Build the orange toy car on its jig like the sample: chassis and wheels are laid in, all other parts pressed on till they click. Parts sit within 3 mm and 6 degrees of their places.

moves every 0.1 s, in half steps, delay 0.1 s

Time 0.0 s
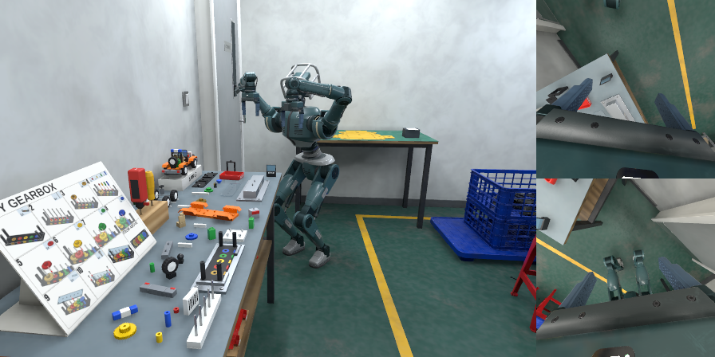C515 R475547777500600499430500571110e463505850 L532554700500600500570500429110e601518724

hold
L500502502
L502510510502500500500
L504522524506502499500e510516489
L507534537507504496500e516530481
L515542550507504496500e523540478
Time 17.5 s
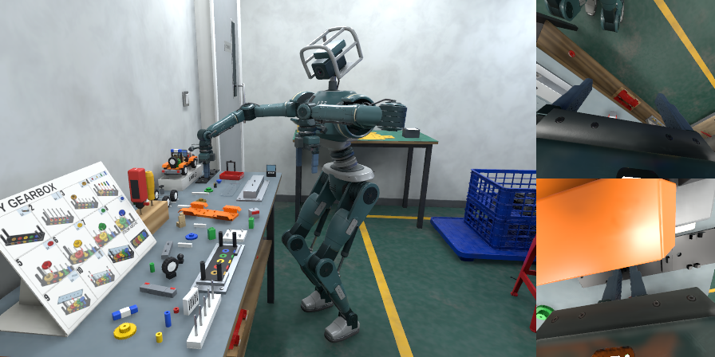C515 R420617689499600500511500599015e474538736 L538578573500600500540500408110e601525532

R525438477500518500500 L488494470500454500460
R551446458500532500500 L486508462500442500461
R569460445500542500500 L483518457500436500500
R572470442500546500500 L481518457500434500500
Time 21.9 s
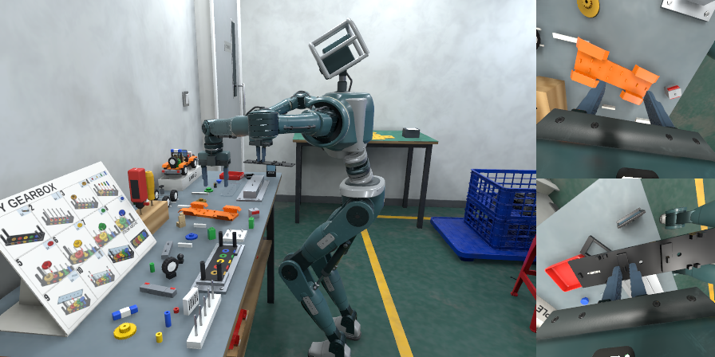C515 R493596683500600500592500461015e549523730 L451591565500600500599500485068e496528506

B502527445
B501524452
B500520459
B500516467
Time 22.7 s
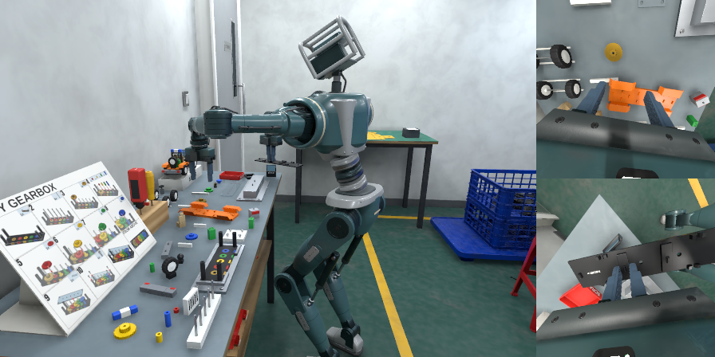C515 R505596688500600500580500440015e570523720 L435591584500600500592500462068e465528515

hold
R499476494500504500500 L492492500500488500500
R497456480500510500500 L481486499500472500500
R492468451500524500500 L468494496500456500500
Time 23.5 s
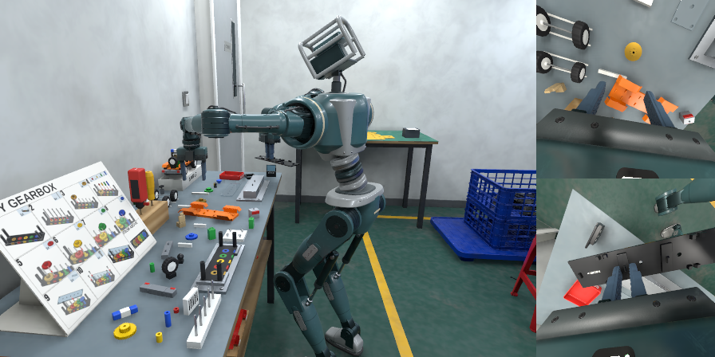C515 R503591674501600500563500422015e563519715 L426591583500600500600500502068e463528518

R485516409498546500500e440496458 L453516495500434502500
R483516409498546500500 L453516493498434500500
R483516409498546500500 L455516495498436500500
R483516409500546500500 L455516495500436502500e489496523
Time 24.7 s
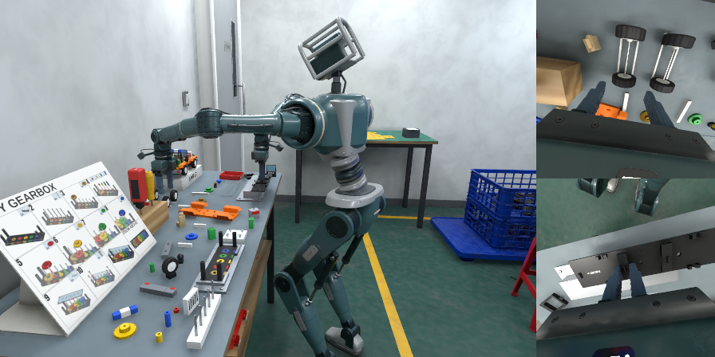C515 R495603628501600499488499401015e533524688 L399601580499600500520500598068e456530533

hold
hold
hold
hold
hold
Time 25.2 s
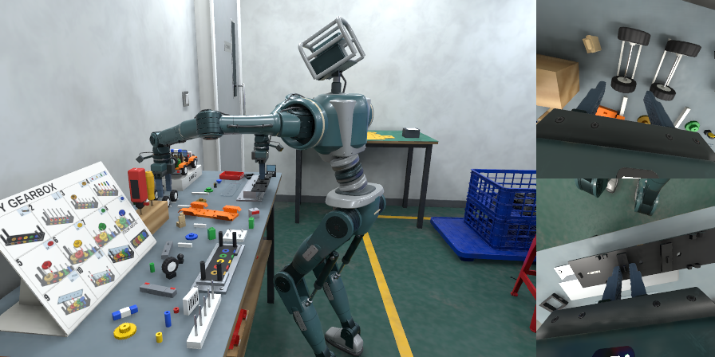C515 R495603628500600499489499401015e533524688 L398604580499600500514500599068e455531535

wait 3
R498480515 L501498496500498500500
R494464534 L502498493500494500500
R489478563
R488506583
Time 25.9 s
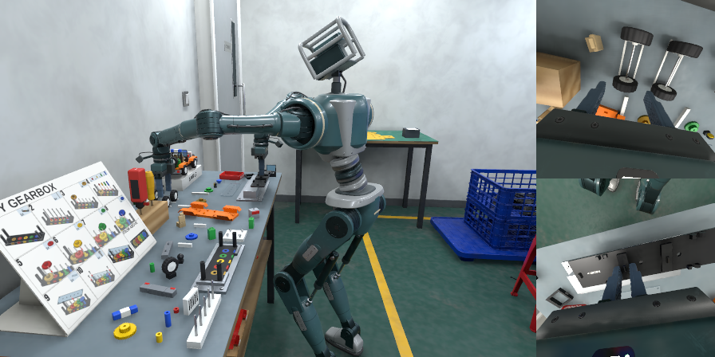C515 R494598633500600499489499401015e535522691 L399604579499600500511500599068e456531534

R489524571 L500500500
R492526543
R498516517
R499506504
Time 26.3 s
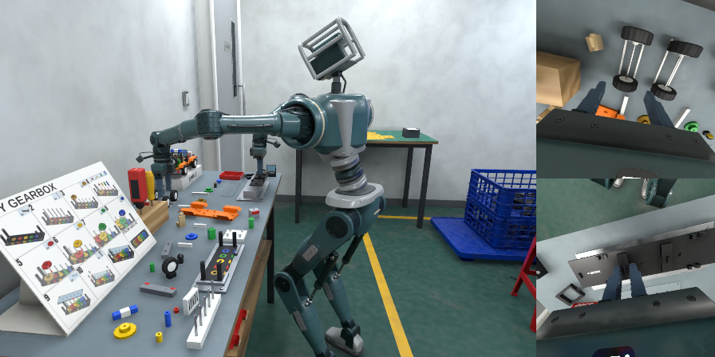C515 R492602645500600499489499401015e540524698 L399604579499600500511500599068e456531534

hold
hold
hold
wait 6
R486502502500500502500 L500518500
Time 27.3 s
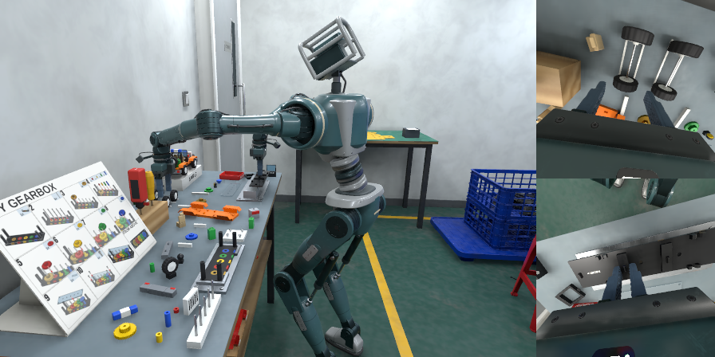C515 R492603645500600499489499401015e540525698 L399604579499600500511500599068e456531534

R472504503 L500536500
R466508505 L500544498
R470510504 L500536500
R482510501 L502528500
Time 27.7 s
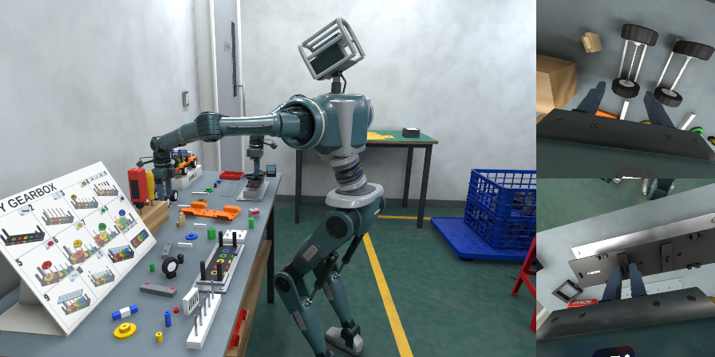C515 R487604646500600499489499401015e539526696 L398610579499600500511500599068e455533535

R494510500 L502522500500500500460
R500512500 L500512500500500500460
R500512500 L500504500500500500460
R500510500 L500500500500500500460
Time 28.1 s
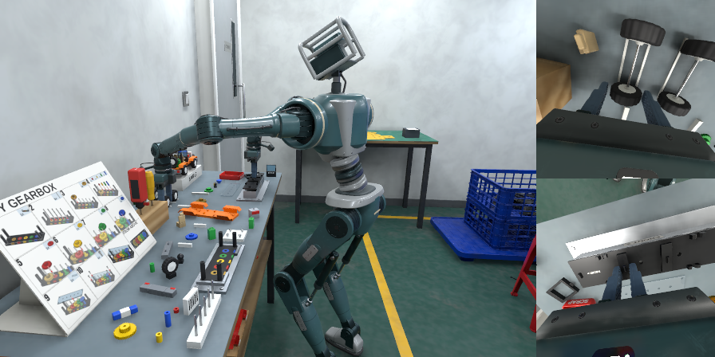C515 R485606646499600500489499401015e537528695 L399614579499600500511500599060e455535536

R500508500 L500500500500500500490
L500500500500500500490
R500502500 L500500500500500500490
hold
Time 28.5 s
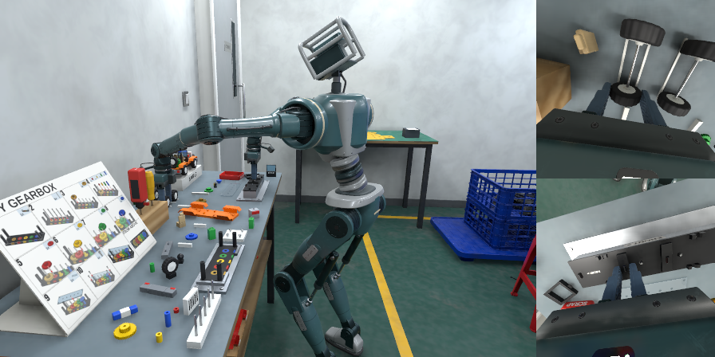C515 R485608646500600500489500401015e537529695 L399614579499600500511500599050e455535536

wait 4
R500502500500500502514
hold
hold
hold
R500486500e500484498 L502486500
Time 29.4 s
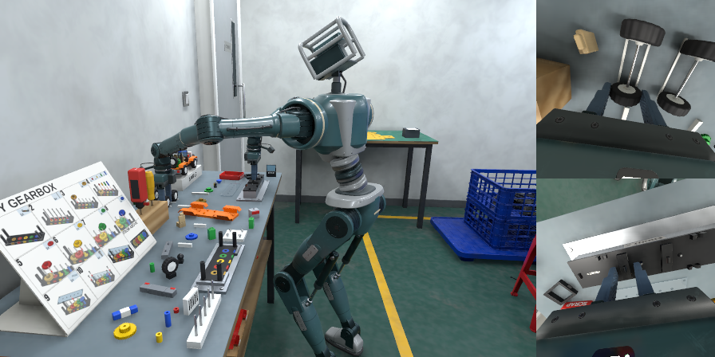C515 R485608646499600500489500401029e537529695 L399614579499600500511500599050e455535536

R500464502500502500500 L504462501
R496456516501514506535 L523442509
R490470540504532516500 L551434522
R486488557506546523500 L576440532
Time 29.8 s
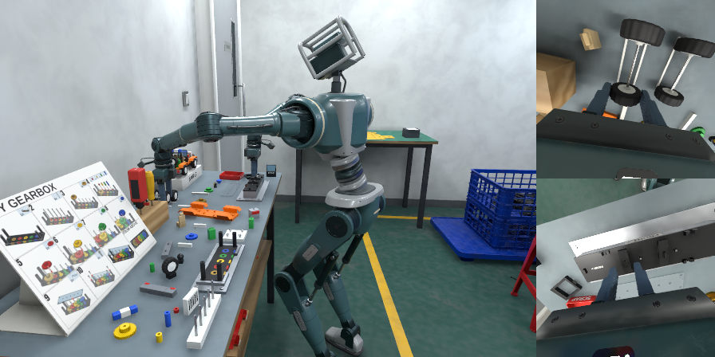C515 R485602647497600500485500401032e538524696 L401608580499600500511500599050e456532533

R486502566509552527500 L592452536
R486508567513552526500 L598468537
R487510569515552525500 L601478538500502498500e510486481
R487510569516554523500 L601486538e506484490
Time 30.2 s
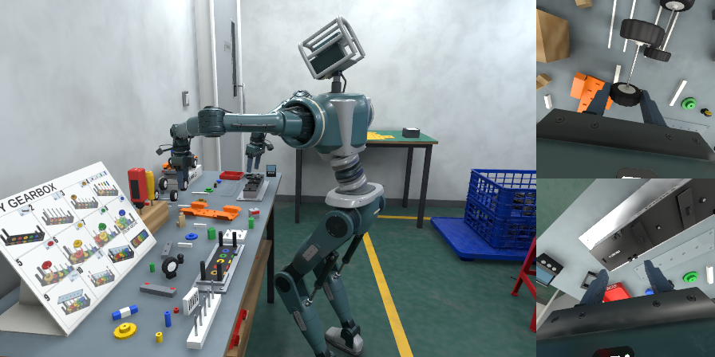C515 R482601659483598508455500410064e544520701 L416598586499600500511501599050e459528525

R487510571518554522500 L603492540
R490510573521554519500 L603498540
R492510572523554517500 L603498540
R493510570524552514500 L604498542
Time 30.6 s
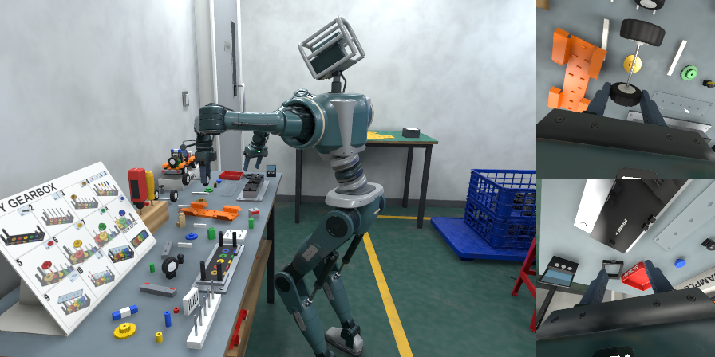C515 R479604675474591532422500438064e544520701 L440595595499600499512501599050e460526524

R494512566524550513500 L603496540
R498518550518538508500 L603496538
R499526527511520503500 L601496538e484486551
R501524512504508501500 L603498540501502498500e484484560
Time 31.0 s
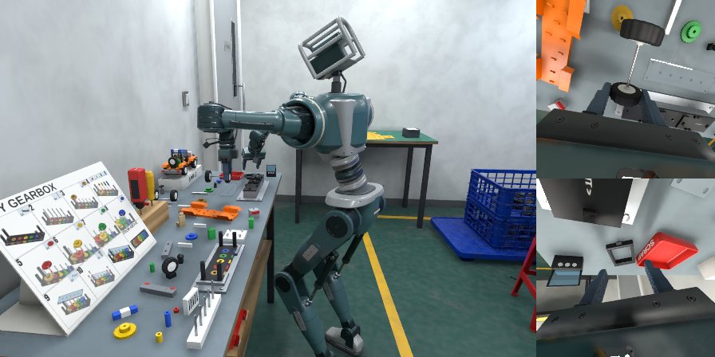C515 R478606689481582553405500468064e540523698 L461595603498600499512501599050e457525531

R500512502502502501500 L603498540e485484572
L601498538
L594500536500500500500
L575512526
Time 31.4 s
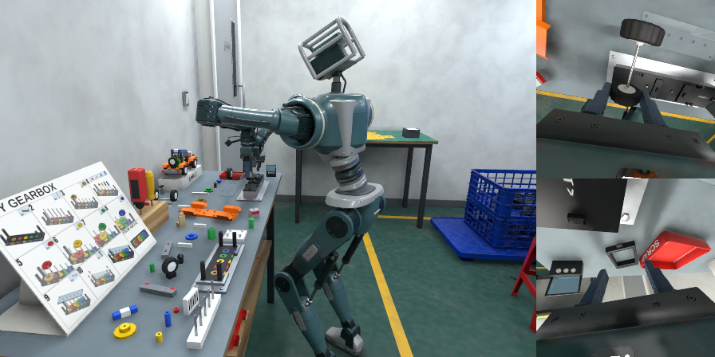C515 R478609690483581556404500471064e539526697 L480594611499600500513500599050e454521546

L543524516
L516524506
L502514501
hold
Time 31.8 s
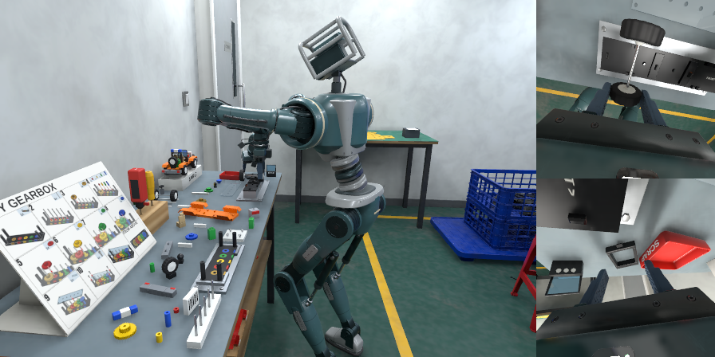C515 R478609690483581556404500471064e539526697 L493598616499600499513501599050e453523557

L500500500
hold
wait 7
R502516500500498498500 L499514504500498500500
R501528498 L498528509500496502500
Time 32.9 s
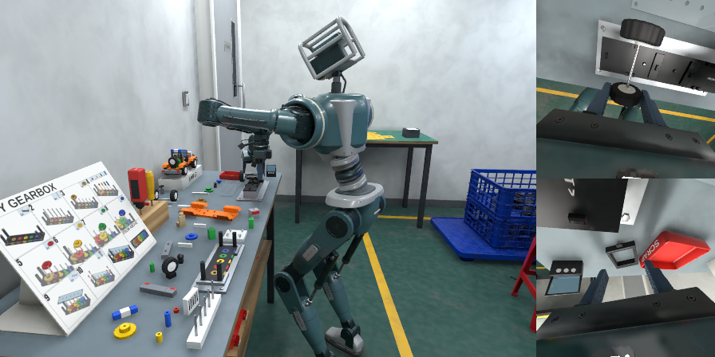C515 R478609690483581556404500471064e539526697 L493598616499600500513500599050e453523557

R501532498e492514492 L500536506
R500526500 L500536502
R500522500 L500526500
R500518500500500500460 L500518500
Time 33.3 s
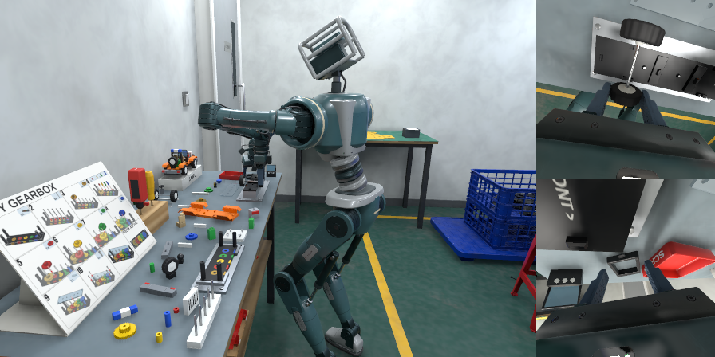C515 R478615690483581556404500471064e538529696 L493605617498600500511500599050e452527560

R500510500500500500460 L500512500
R500502500500500500460 L500510500
R500500500500500500460 L500510500
R500500500500500500490 L500510500
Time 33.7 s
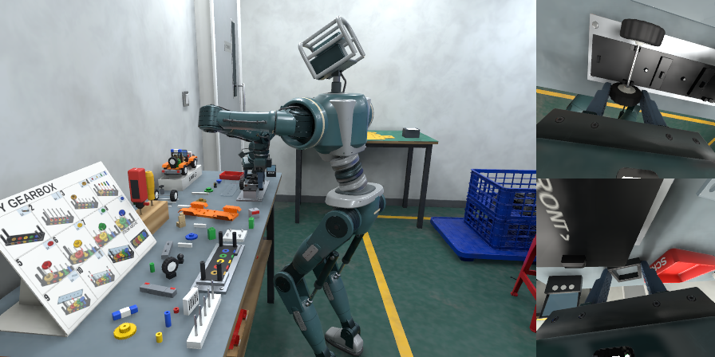C515 R478618690483581556404500470052e537530695 L493608617498600500511500599050e452529560

R500500500500500500490
R500500500500500500490
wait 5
L500502500500500500514
hold
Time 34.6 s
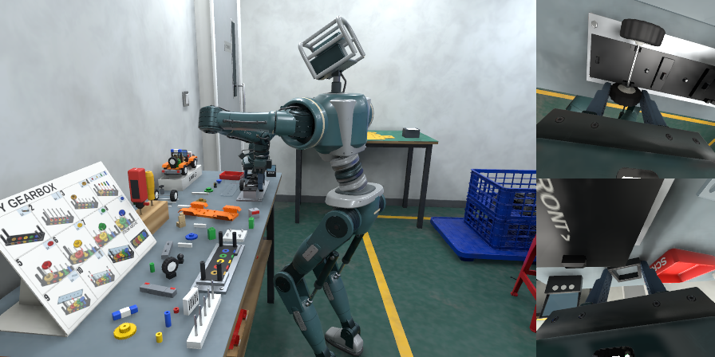C515 R478618690483581556404500470051e537530695 L493609617498600500511500599050e452530560

hold
hold
R500486500 L500484500
R500462502 L498460500
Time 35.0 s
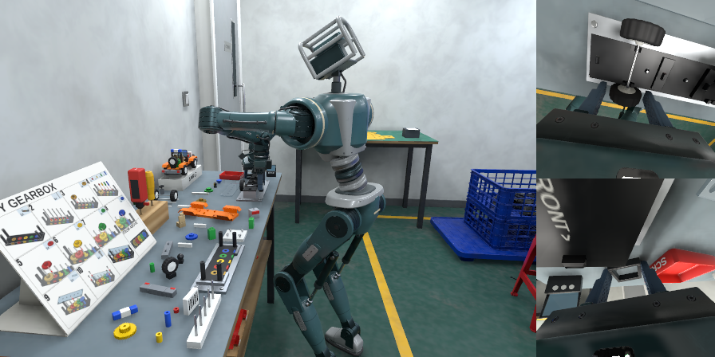C515 R478618690483581556404500470051e537530695 L493610617498600500511500599064e452530560

R500434502498500499500 L494432500e504456484
R502414501495504497500 L487412497
R505424505484512496500 L464424495500500500503
R509460510465524492500 L427464488
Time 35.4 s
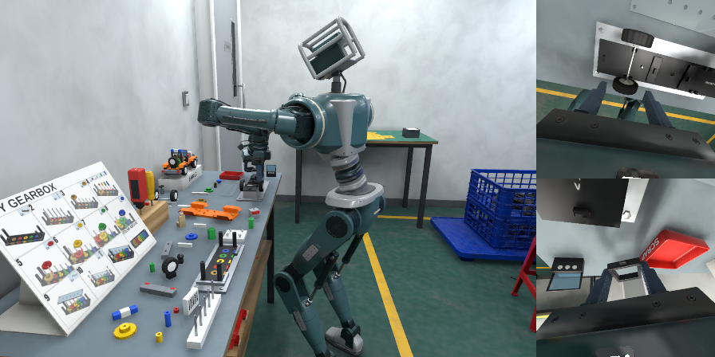C515 R478605690484582555404501471051e540523697 L492597617498600500511500599064e453522557

R510492516452532490500 L399498484
R510504514449534492500 L390510483
R509504512450532496500 L392510482
R507502513446534499500 L390510483e507506461
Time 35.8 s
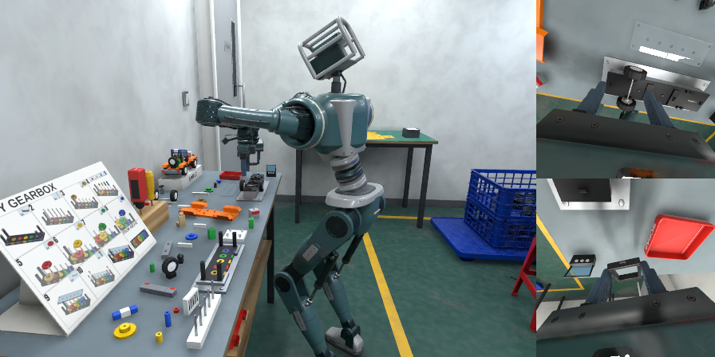C515 R480601692498596529400500491051e547523705 L474593614499600500511500599067e454522544

R505500513447534503500 L390510483
R505500513448534505500 L390510483
R503500512449534509500 L392510482500502502500
R501498512450534513500 L392510482
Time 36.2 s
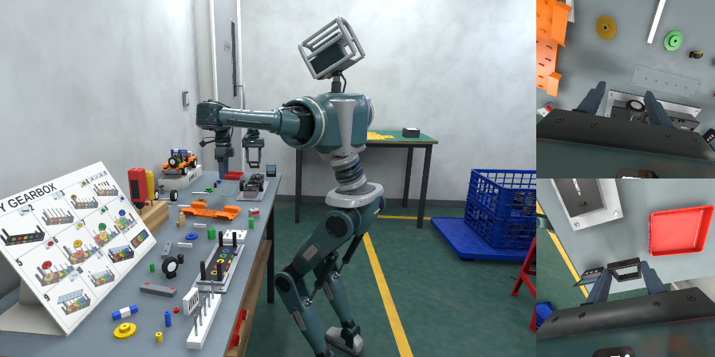C515 R482600695499600491401500515051e555530712 L451595610499600500511500599067e455524537

R500496515451534517500 L390508483
R498494515451534519500 L393508484
R498492517452534521500 L392510482
R496492517453534524500 L392510482
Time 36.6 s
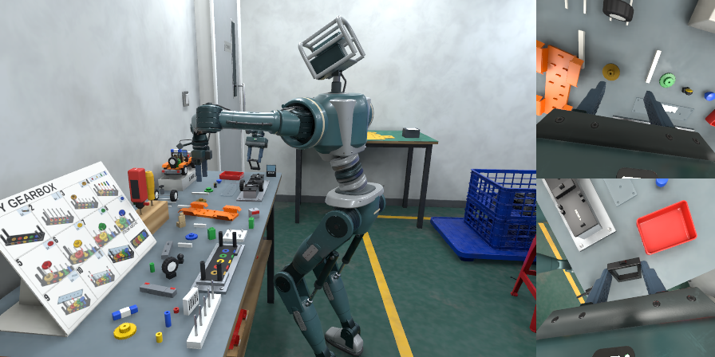C515 R482600698482589458408500540051e566539718 L428597606499600500512500599067e455527537

R496494517456532528500 L397512485e491508539
R496500517460530529500 L400516486e491510548
R496510516471524522500 L423524489
R498522509483514513500 L457530494
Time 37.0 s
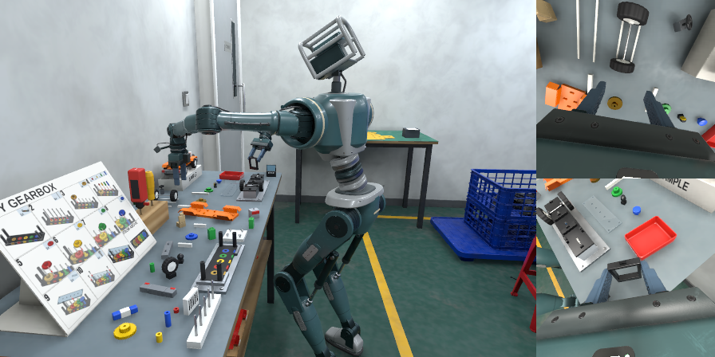C515 R481598702455566440420500560051e578549721 L406599602499600500512500599067e453529545

R499524504493506506500 L484528500
hold
R500504500
L502500500
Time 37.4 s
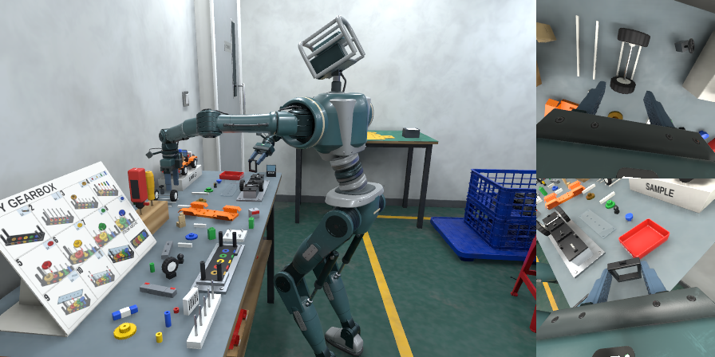C515 R480602703447558439424500565051e581554721 L400604601499600500512500599067e452532550

hold
hold
hold
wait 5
R500508498 L503516495
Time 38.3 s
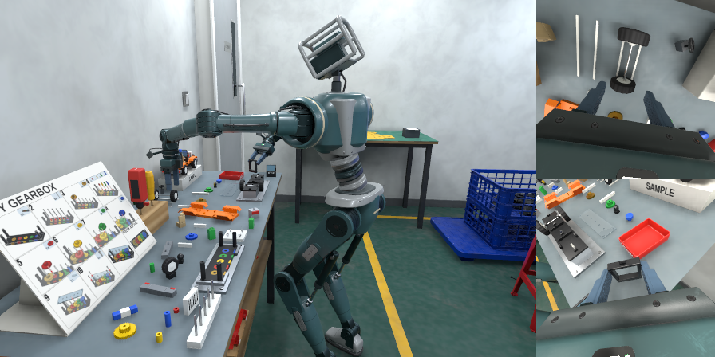C515 R481602703447558439424500565051e581554721 L400604601499600500512500599067e452532549

R500516498 L504532491500500498500
R500522500501500498500 L504540491
R500520500 L501536498
R500516500 L500530502
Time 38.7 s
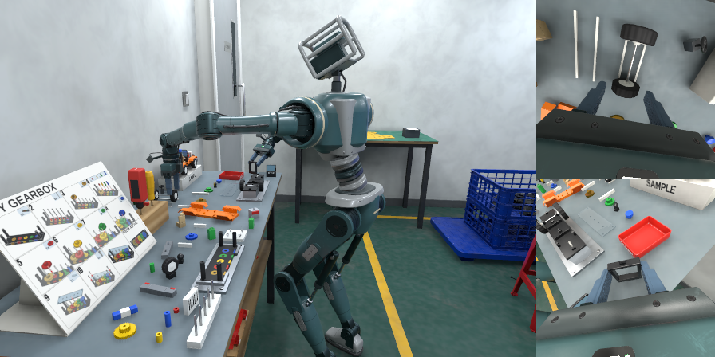C515 R480604703447559439424500565051e581555720 L401608600499600500512500599067e452534549

R500510500 L500522502500500500460
R500506500 L500512500500498500460
R500506500 L500504500500498500460
L500500500500500500460
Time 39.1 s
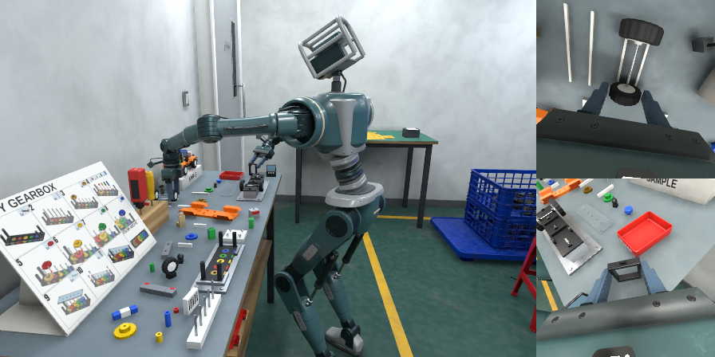C515 R480607703447559439424500565051e580556720 L401614600500600500512500599054e452537550

L500500500500500500490
L500500500500500500490
L498500500500500500490
hold
hold
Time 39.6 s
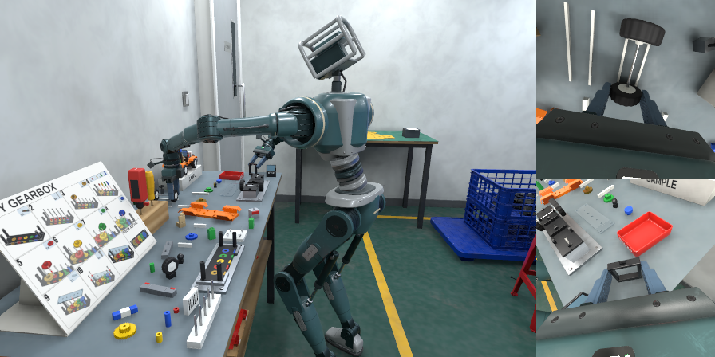C515 R480607703447559439424500565051e580556720 L401614600499600500511500599050e452537550

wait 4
L499500502
hold
hold
hold
R500506500500500500521
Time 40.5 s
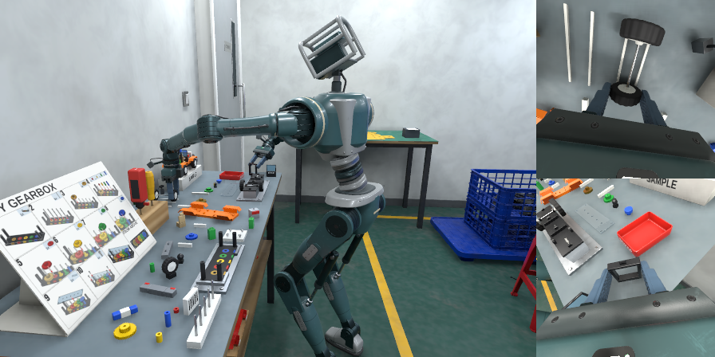C515 R480607703447559439424500565051e580556720 L401614600500600500511500599050e452537551

L500500500
hold
hold
hold
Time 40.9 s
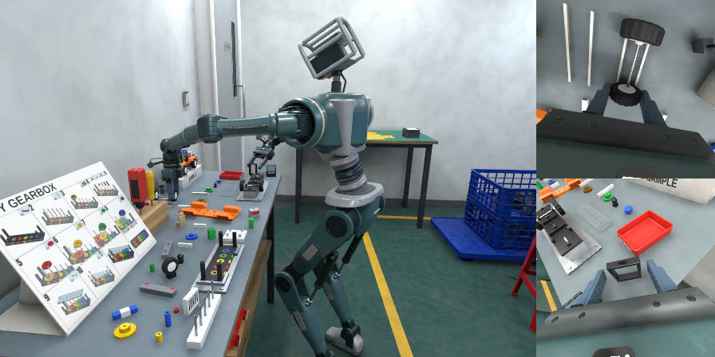C515 R480608703447559439424500565072e580557720 L401614600500600500511500599050e452537550

hold
R500484500 L502486501
R500454500 L507460504
R506436500505490497500 L529444515
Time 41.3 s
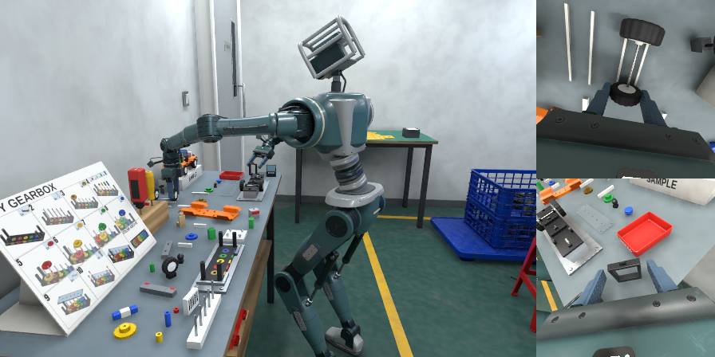C515 R480606703447559439424500565072e580556720 L401612601500600500511500599050e452536550

R521440501515474488500 L562452532
R529458499525460483500 L586468546
R533476502529450484500 L597480550
R536488503531444486500 L603486554e502480500
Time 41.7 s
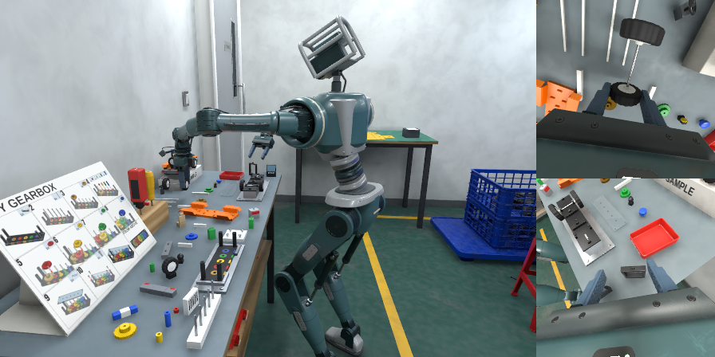C515 R485595703465570438412499548072e578547721 L415603608499600500511500599050e453531546

R538490505534444487500 L603488554e500478515
R536490505537446491500 L601490555
R535488508538444494500e480456495 L603488554
R531490509537444499500 L600488553
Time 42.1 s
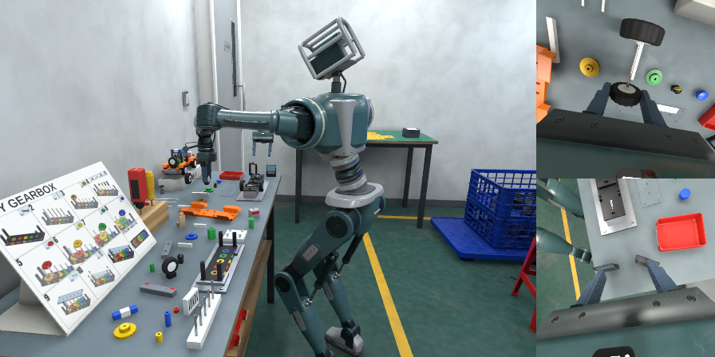C515 R493592704495587450400499509072e570539720 L436601619499600500511500599050e453527548

R529488509536444503500 L600488553
R529488509535446508500 L601488555
R530488511535446510500 L601488555
R525488510532446512500 L600488553e504486565
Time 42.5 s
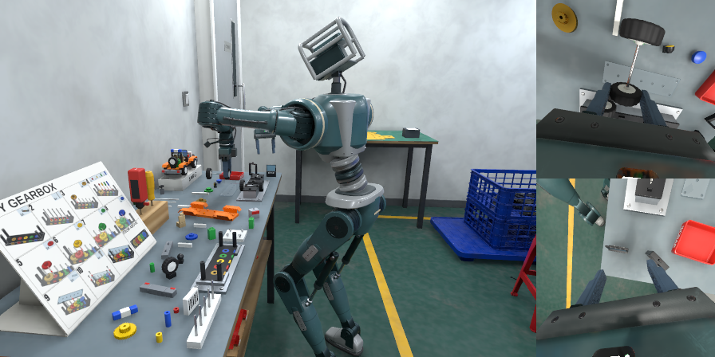C515 R499590706507597476405499469072e569532720 L457598631499600500511500599050e453525557

R521486509531448515500 L600488553e508486570
R516492506524458514500 L600488553502502500500e512488573
R511506503515472511500 L600490553e521490581
R507512502508484506500 L598490553
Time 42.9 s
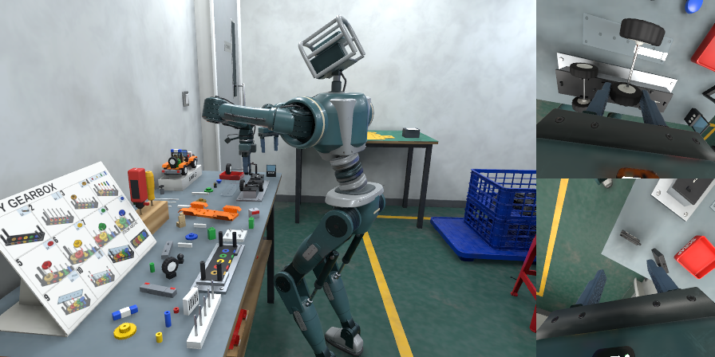C515 R503588708502600497420500441072e575526722 L476596641499600500512500599050e454522572

L596492552500500500500
L576504540
L543522522
L515526509
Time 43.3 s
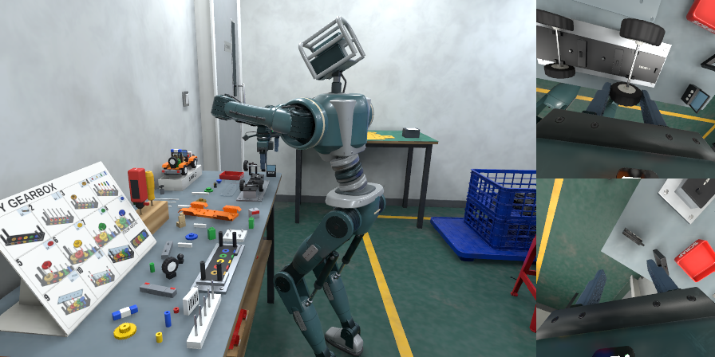C515 R504589708500600500424500435072e577527722 L496596652498600500512500599050e460521588

R498500499
L500502500
hold
L500500500
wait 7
L500514502
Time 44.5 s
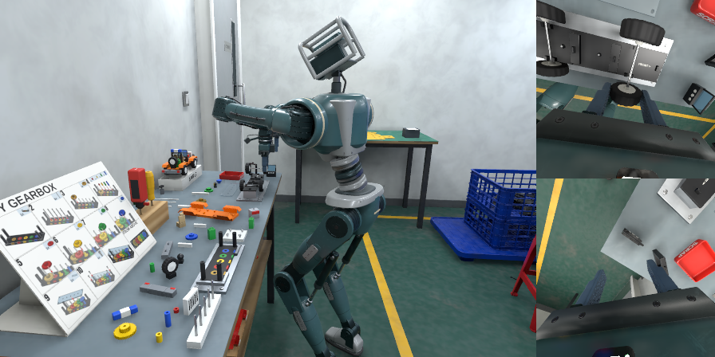C515 R504589708500600500424500435072e577527722 L497599652499600500512500599050e460523591

L501528504
L501536504
L500534502
L500524500
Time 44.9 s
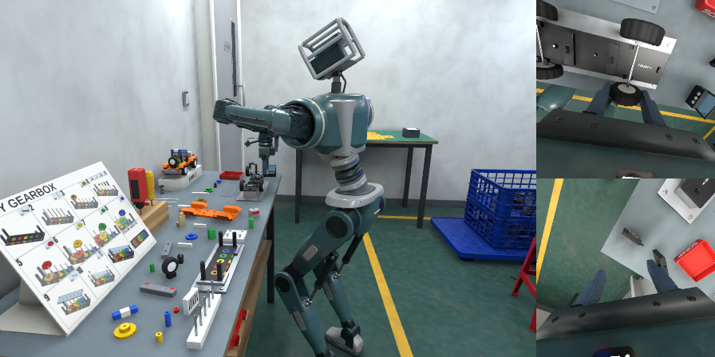C515 R504589708500600500424500435072e577527722 L497603653499600500512500599050e461526592

L500516500
L500512500
L500510498
L500510498
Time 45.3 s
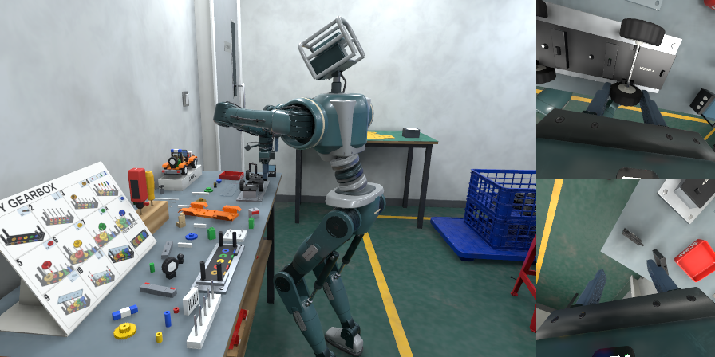C515 R504589708500600500424500435072e577527722 L497608653499600500512500599050e461528593

L500508500
hold
L500502500
hold
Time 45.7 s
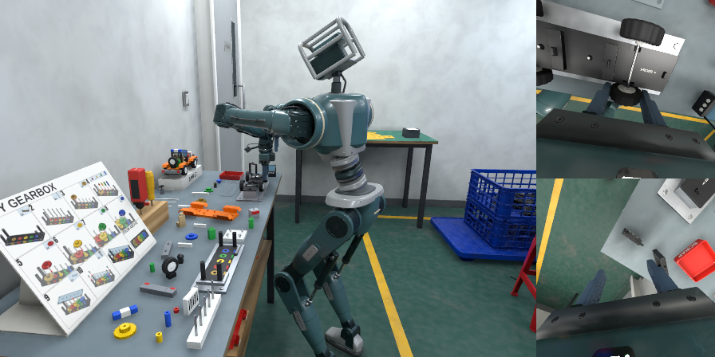C515 R504589708500600500424500435072e577527722 L497609653499600500512500599050e461529593

hold
L500500500500500498514
hold
hold
hold
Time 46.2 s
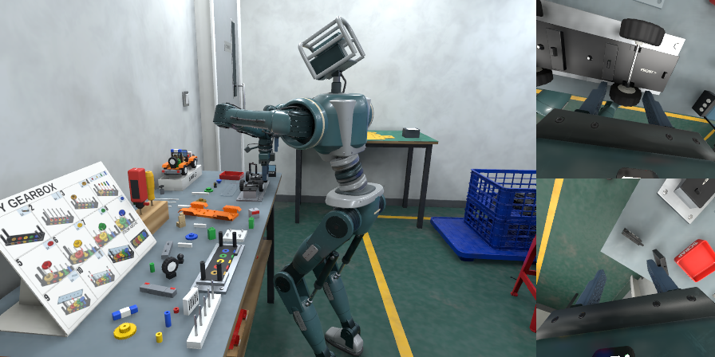C515 R504589708500600500424500435072e577527722 L497609653499600500512500599064e461529593

R494496493 L500486500
R484486477 L500460500
R468486455500500500503 L498428499500498502500
R452500432 L497404497
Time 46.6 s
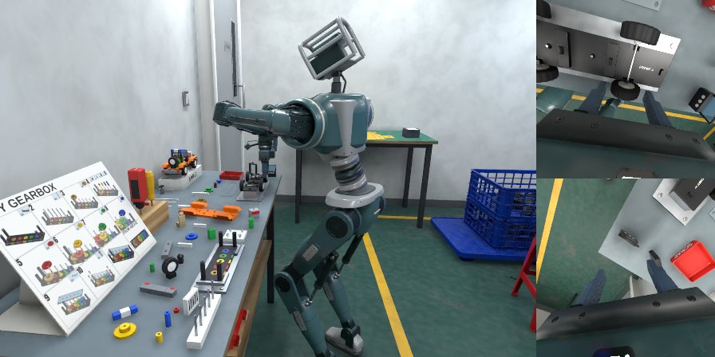C515 R501588705500600500424500435072e575527722 L497604653499600500512500599064e461528592

R444512417 L486418477498486500472
R438514412 L467458442498466499500
R438514412 L451492413500450498500e470482407
R438514412 L446508402500444498500
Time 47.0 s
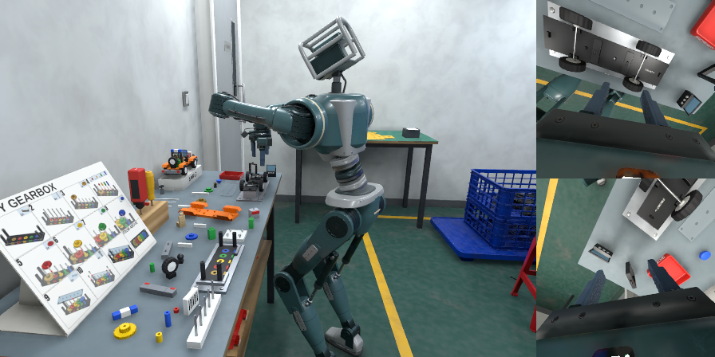C515 R489590688500600500424500435075e561527716 L493590645499600500495500600050e458519584

R441514416 L446510402500444500500
R442514420 L445510405498444500500
R455518435 L445512405498444500500
R474524461 L447514404500446500500
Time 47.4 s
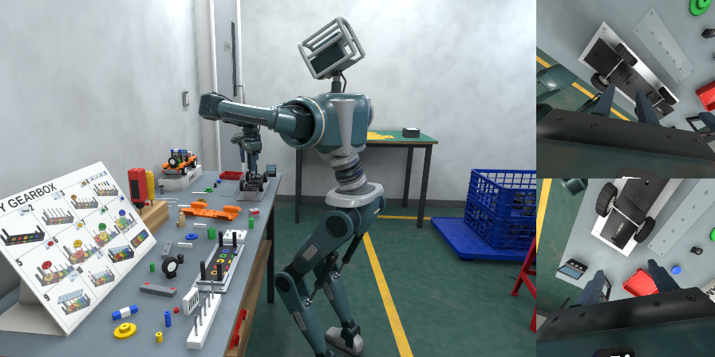C515 R477593670500600500424500435075e545529704 L481592624499600500455500589036e453518560

R488522485 L447518406500446500500
L447524406498444499500e521518387
L448530410498448499500
L452534417500452500500
